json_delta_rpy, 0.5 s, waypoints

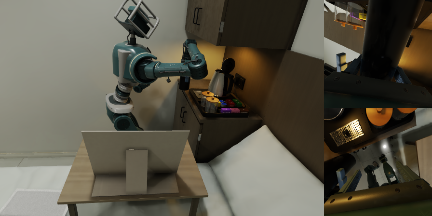R 339 -188 1096, 0 0 -100, -39 -92 0, 100. L 420 -61 1086, 74 -67 -1, 67 74 0, 77. Base. Camera -288 -1289 1494, 35 82 -45, 93 -36 7

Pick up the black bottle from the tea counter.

{"right": {"position": {"x": -0.4, "y": 0.2, "z": 0.2}}, "left": {"position": {"x": -0.2, "y": 0.4, "z": 1.8}, "rotation": {"roll": -0.1, "pitch": -0.1, "yaw": 0.0}, "grip": 0.62}, "base": {"forward": -17.0, "left": 5.4, "turn_left": 3.9}}
